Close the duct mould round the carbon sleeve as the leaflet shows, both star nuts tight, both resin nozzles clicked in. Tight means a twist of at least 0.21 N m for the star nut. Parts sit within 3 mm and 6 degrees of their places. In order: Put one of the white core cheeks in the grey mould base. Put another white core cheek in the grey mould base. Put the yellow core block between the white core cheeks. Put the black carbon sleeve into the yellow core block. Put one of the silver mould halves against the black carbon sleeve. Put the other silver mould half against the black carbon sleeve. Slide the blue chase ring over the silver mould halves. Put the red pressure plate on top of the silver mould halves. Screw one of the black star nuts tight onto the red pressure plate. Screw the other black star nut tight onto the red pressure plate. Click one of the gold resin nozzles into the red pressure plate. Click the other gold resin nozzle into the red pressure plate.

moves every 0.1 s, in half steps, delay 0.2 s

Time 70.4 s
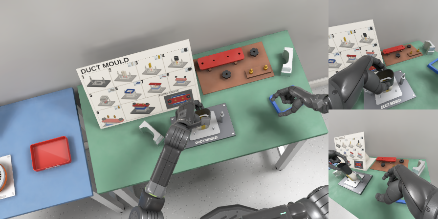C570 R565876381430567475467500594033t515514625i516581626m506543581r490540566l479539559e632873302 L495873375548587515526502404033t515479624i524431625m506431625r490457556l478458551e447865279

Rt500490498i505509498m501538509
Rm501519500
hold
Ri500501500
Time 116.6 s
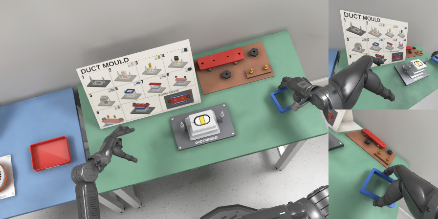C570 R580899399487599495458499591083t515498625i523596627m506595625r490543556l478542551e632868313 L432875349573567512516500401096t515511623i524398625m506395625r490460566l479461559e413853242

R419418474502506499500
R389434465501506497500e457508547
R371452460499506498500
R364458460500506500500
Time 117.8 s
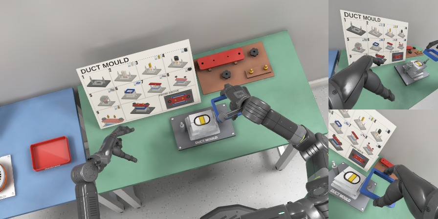C570 R517871381487599497470499595083t515498625i523596627m506595625r490543556l478542551e594871338 L432876349573567512516500401096t515511623i524398625m506395625r490460566l479461559e413852242

R412526471500504500500
R453548483500504500500
R490550495
R503542498
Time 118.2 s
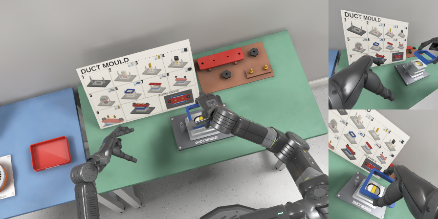C570 R496872375488599497474499597083t515498625i523596627m506595625r490543556l478542551e572871340 L431876349573567512516500401096t515511623i524398625m506395625r490460566l479461559e413852242

R506524498
R503514498
R502508499
R502502499500502500500
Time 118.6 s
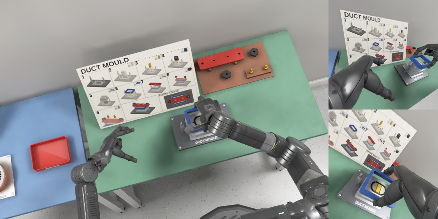C570 R495881374488599497475499597083t515498625i523596627m506595625r490543556l478542551e573874336 L432876349573567512516500401096t515511623i524398625m506395625r490460566l479461559e413852242

R503500501
hold
hold
hold
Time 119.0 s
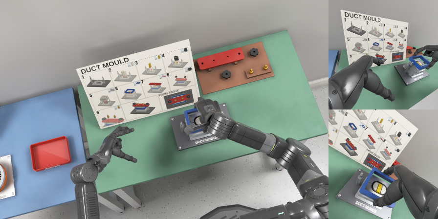C570 R495882375488599497476500597083t515498625i523596627m506595625r490543556l478542551e574875336 L432876349573567512516500401096t515511623i524398625m506395625r490460566l479461559e413852242

Rt500528500i500489502
hold
R503494498
R506494498
hold
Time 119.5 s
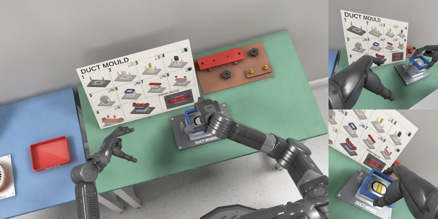C570 R495882375488599497476500597083t515498625i523597627m506595625r490543556l478542551e574875336 L432876349573567512516500401096t515511623i524398625m506395625r490460566l479461559e413852242

hold
hold
R503498498501500504500
R503500498502500506500
R504502499
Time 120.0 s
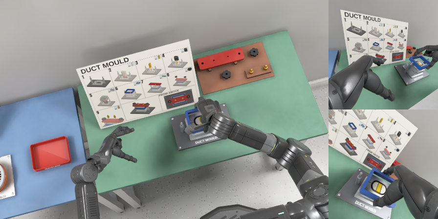C570 R496882375488599497476500597083t515498625i523597627m506595625r490543556l478542551e574875335 L432876349573567512516500401096t515511623i524398625m506395625r490460566l479461559e413852242

R503500501
R503502501
R502504499
R503504498
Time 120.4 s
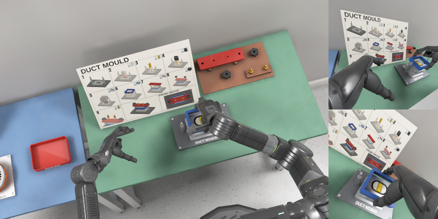C570 R496883375485599498476498597083t515498625i523597627m506595625r490543556l478542551e575876334 L432876349573567512516500401096t515511623i524398625m506395625r490460566l479461559e413852242

R503504498
R503510498
R502520499
R502524499
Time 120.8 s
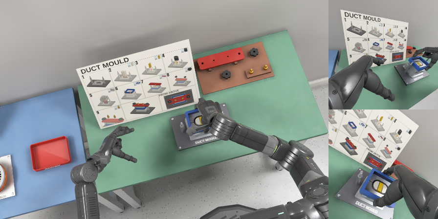C570 R496885375485599498476498597083t515498625i523597627m506595625r490543556l478542551e576876334 L432876349573567512516500401096t515511623i524398625m506395625r490460566l479461559e413852242

R502524499
R503520498
R503516498
hold
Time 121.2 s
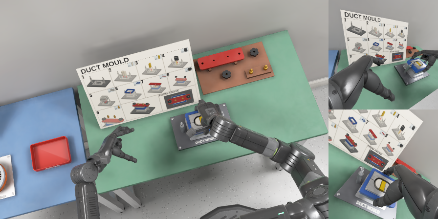C570 R496890375485599498476498597083t515498625i523597627m506595625r490543556l478542551e577878332 L432876349573567512516500401096t515511623i524398625m506395625r490460566l479461559e413852242

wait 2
R502498499t500514501i500495501m500491500
Rt500501500i500499500m500500501
Rt500499500i500501500m500501500
Rt500499500i500502500m500502500
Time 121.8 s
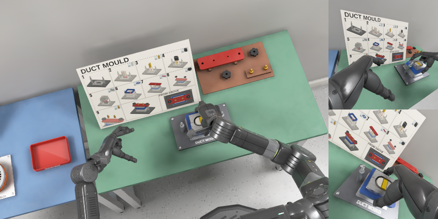C570 R496893375485599498476498597085t515497625i523597627m506596626r490543556l478542551e578879331 L432876349573567512516500401096t515511623i524398625m506395625r490460566l479461559e413852242

Rt500499501i500502500m500502500
R503494501t500498501i500501500m500503500
R506476498t500497500i500501500m500503500
R508452502
R510424512501502497500t500498500i500502500m500504500r500499502l500499501
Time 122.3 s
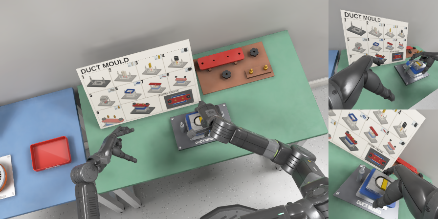C570 R496893375485599498476498597090t514494625i523600626m506599626r490543556l478542551e578879331 L432876348573567512516500401096t515511623i524398625m506395625r490460566l479461559e413852242

R512414530501504494500t501499500r500496503l500500503
R519440569502504492500t501499500r500499505l500499504e483456551
R526478610501506490500t501499500i500502500r500499504e499456550
R531506632502506489500i501503499r500502505l501498505e505456544
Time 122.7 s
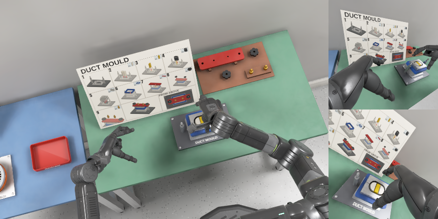C570 R497880377487599499477498597095t514491624i523601626m506603626r490542557l478541552e575874336 L432876348573567512516500401096t515511623i524398625m506395625r490460566l479461559e413852242

R531510635503506491500t500499500r500499505
R531518628503506491500
R525528612503506491500i500501500r500499503l500500502
R516542573l500500501
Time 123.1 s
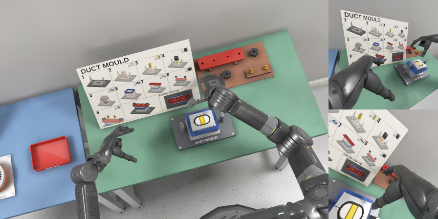C570 R502879401494600500480499598096t515491624i524603625m506603626r490541563l479539558e574866345 L432875349573567512516500401096t515511623i524398625m506395625r490460566l479461559e413852242

R508548535504502495500
R503542508
R502526499
R501512497
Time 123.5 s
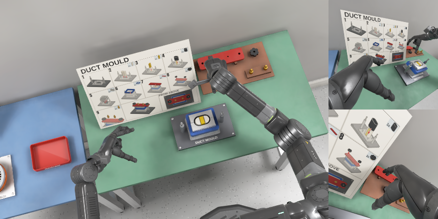C570 R506886417499600501483499599096t515490624i524604625m506604626r490540566l478539559e572862348 L432876349573567512516500401096t515511623i524398625m506395625r490460566l479461559e413852242

R502506499
hold
R502500499
hold
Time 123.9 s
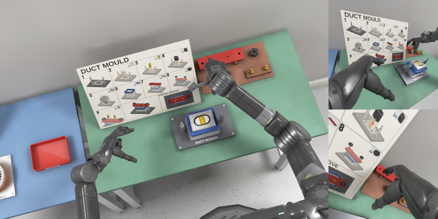C570 R506890417500600502483498599096t515490624i524604625m506604626r490540566l478539559e572863347 L432876348573567512516500401096t515511623i524398625m506395625r490460566l479461559e413852242

hold
hold
B501496501
B504485505
B508470510
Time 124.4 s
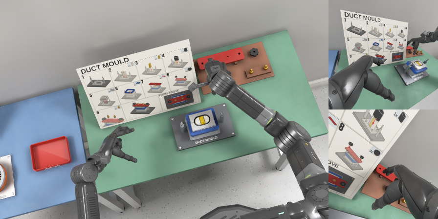C570 R506890417500600502483498599096t515490624i524604625m506604626r490540566l478539559e572863347 L432876349573567512516500401096t515511623i524398625m506395625r490460566l479461559e413852242

B511456515
B514447517
B515444518
B514447518
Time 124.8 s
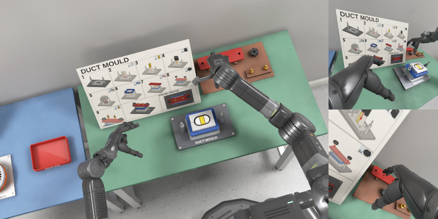C570 R510890426500600502480498598096t515490624i524604625m506604626r490540566l478539559e578863356 L438876355573567514520500402096t515511623i524398625m506395625r490460566l479461559e421852247

B511456515
B508470510
B504486505
hold
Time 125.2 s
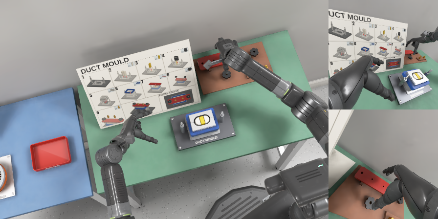C570 R518891440499600502476498597096t515490624i524604625m506604626r490540566l478539559e588863373 L450875366572568517524499403096t515511623i524398625m506395625r490460566l479461559e437852257

hold
hold
hold
hold
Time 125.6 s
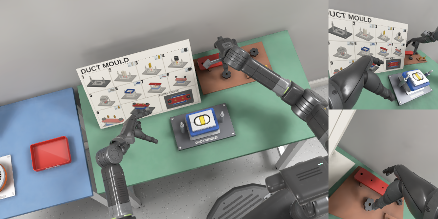C570 R517890440500600502475498597096t515490624i524604625m506604626r490540566l478539559e589863376 L449876365572567518525500403096t515511623i524398625m506395625r490460566l479461559e440852258

hold
hold
hold
R501498497t500504501i500498501m500499500
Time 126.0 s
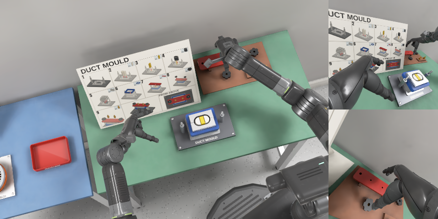C570 R518891441500600502475498597096t515490624i524604625m506604626r490540566l478539559e590863376 L450876366572567518524500403096t515511623i524398625m506395625r490460566l479461559e440852259

R503500501t500507501i500496501m500496500
R502502503i500496500
R502502503t500504500i500497500m500496500
R501502502t500503500i500497500m500496500
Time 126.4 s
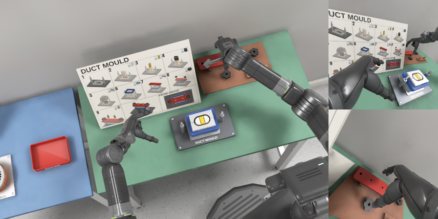C570 R518891441500600502475498597091t515495625i524600626m506601626r490540566l478539559e590863376 L450876366572567518525500403096t515511623i524398625m506395625r490460566l479461559e440852258

R501502502t500503500i500496500m500496500
Rt500504500m500496500
R501502502i500497500m500496500
R502508506t499503500i500497500m500496500
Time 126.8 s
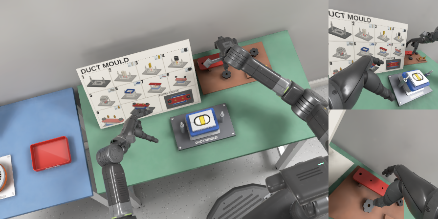C570 R518892442500600502475498597082t515499625i524596626m506597626r490540566l478539559e589863376 L450876366572567518525500403096t515511623i524398625m506395625r490460566l479461559e440852258

R502516513t499503500i500496500m500496500
R500526519t500503500m500495500
R500536519500502500500t500503500i500497500m500495500
R500540512t500503500i500497500m500495500
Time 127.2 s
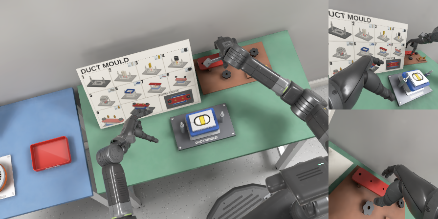C570 R517894444500600502475498597074t515503625i524592626m506592626r490540566l478539559e589863376 L450876366572567518525500403096t515511623i524398625m506395625r490460566l479461559e440852258

R501536504t500503500i500497500m500495500
R500524500t500503500i500497500m500495500
R502512499t500503500i500496500m500495500
R502502499t500503500m500495500
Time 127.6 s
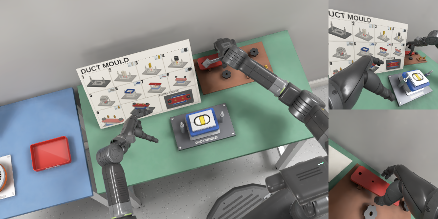C570 R517902446500600502476499597066t515506625i524588626m506586626r490540566l478539559e587863375 L450876366572567518525500403096t515511623i524398625m506395625r490460566l479461559e440852258

Rt500503500i500496500m500495500
Rt500503500i500496500m500495500
Rt500504500i500496500m500494500
Ri500496500m500499500
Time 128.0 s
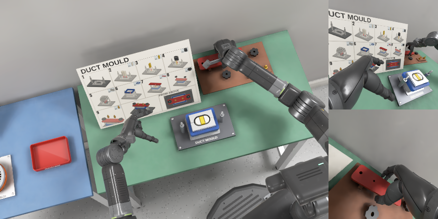C570 R517903446500600502476498597057t515510625i524584626m506580626r490540566l478539559e587864375 L450876366572567518525500403096t515511623i524398625m506395625r490460566l479461559e440852258

Rt500504500i500495500
Rt500499500i500495500
Ri500495500
Rt500506499i500497499m500495498
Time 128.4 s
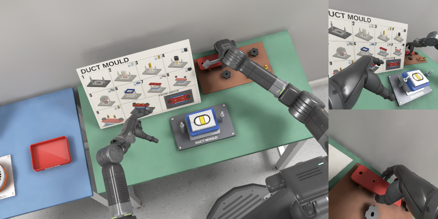C570 R517903446500600502476498597052t515512625i524579626m506579626r490540566l478539559e587864375 L450876366572567518525500403096t515511623i524398625m506395625r490460566l479461559e440852258

Rt501521497i499491498m500489497r500500497l501500498
R502496499t502534492i499485496m500484495
R502490499t503537491i498483496m500483495r500500497l501500497
R502478499t503537490i498481496m500482494r500500497l501500497
R503468501r500500497
R503462501r500500497l500500498
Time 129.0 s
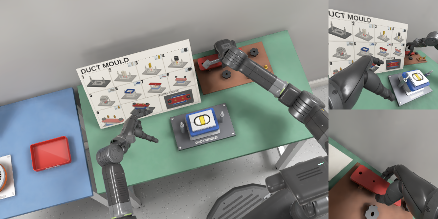C570 R517903446500600502476498597048t515514624i524577625m506577625r490540563l479539557e587864375 L450876366572567518525500403096t515511623i524398625m506395625r490460566l479461559e440852258

R502464499r500500497l500500498
R501474497
Rm499481495r500501497l500501498
hold
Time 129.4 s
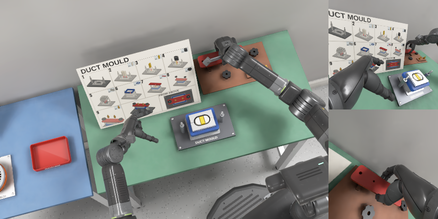C570 R517897446500600502476498597048t515514624i523577625m507577625r490540560l479539554e587863376 L450876366572567518524500403096t515511623i524398625m506395625r490460566l479461559e440852258

hold
R509490480r499501499l500501499
R515480457
R526468423
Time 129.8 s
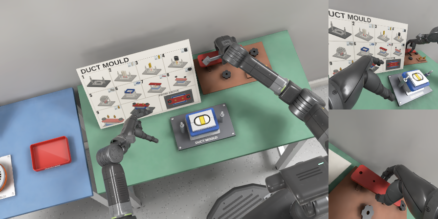C570 R517896446500600502476498597048t515514624i523577625m506577625r490541557l479540552e587862376 L450876366572567518525500403096t515511623i524398625m506395625r490460566l479461559e440852258

R533458397i499481496r500501499l500501499
R533452378e550530477
R527448373
R512446371
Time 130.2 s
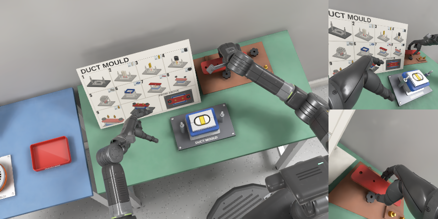C570 R521891433500600502476498597048t515514624i523577625m506577625r490542557l478541552e594868373 L450876366572567518524500403096t515511623i524398625m506395625r490460566l479461559e440852258

R494444370
R470442376
R449444385e430488502
R441452409e451438553
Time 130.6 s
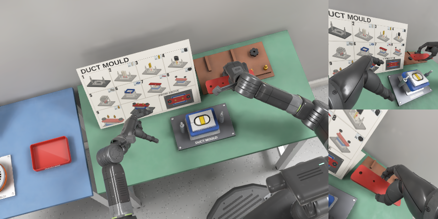C570 R524881408499600503476497597048t515514624i524576625m506577625r490542556l478542551e598872369 L450876366572567518524500403096t515511623i524398625m506395625r490460566l479461559e440852259

R447464437e472402582
R458472461e478394581
R458474461e465408556
R442468447e440408539
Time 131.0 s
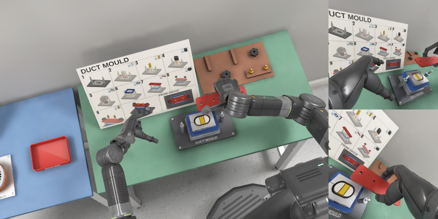C570 R514872390500600503476497597048t515514624i524576625m506577625r490542556l478542551e588863376 L449876366572567518524500403096t515511623i524398625m506395625r490460566l479461559e440852259

R426466434e416406521
R431486442498500501500e426428507
R456518462e458460501 L502498499
R485536484e489486502
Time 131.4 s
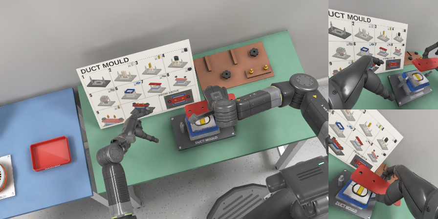C570 R502867380500600502476498597048t515514624i524576625m506577625r490542556l478542551e577845384 L450875366572567518524500403096t515511623i524398625m506395625r490460566l479461559e440852259

R501532497e502494503
R505518504e504498502
R503512501e502502499
R501506497
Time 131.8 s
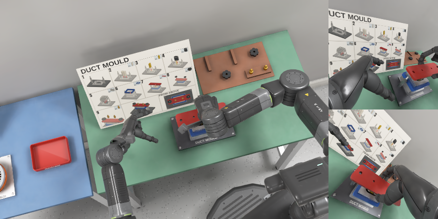C570 R496873375500600501476498597048t515514624i524576625m506577625r490542556l478542551e572840384 L450876366572567518525500403096t515511623i524398625m506395625r490460566l479461559e440853259

R501504497
hold
hold
R504498499
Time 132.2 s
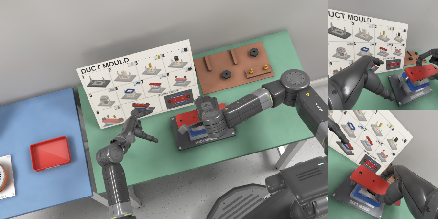C570 R496875375500600501476499597048t515514624i524576625m506577625r490542556l478542551e573840384 L450876366572567518525500403096t515511623i524398625m506395625r490460566l479461559e440852259

hold
hold
hold
R503498498
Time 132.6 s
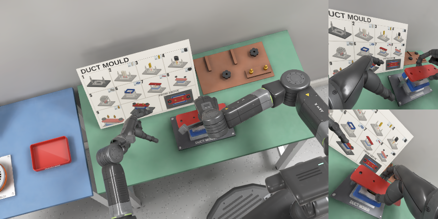C570 R496875375499600501476499597048t515514624i524576625m506577625r490542556l478542551e573840384 L450876366572567518524500403096t515511623i524398625m506395625r490460566l479461559e440852259

R503502498501502497500
R503504498
R502502499501500497500
R503502501
R503502501
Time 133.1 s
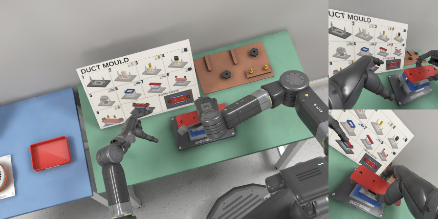C570 R496876375501600502477499597048t515514624i524576625m506577625r490542556l478542551e572841384 L450876366572567518525500403096t515511623i524398625m506395625r490460566l479461559e440852259

R504504499
R503504498t504537490r500501500
R502504499
R503504501
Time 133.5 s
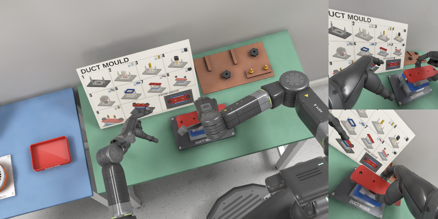C570 R496878375502600502476499597048t515514624i524576625m506577625r490542556l478542551e572841384 L450876366572567518525500403096t515511623i524398625m506395625r490460566l479461559e440852259

R503510501
R504516499
R503522501
R502522499
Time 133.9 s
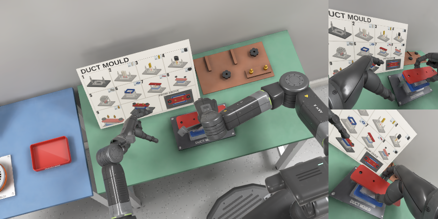C570 R496880375502600502476499597048t516514624i524576625m506576625r490543556l478542551e573842383 L450876366572567518525500403096t515511623i524398625m506395625r490460566l479461559e440852259

R503520498
R503514498
R503506501
hold
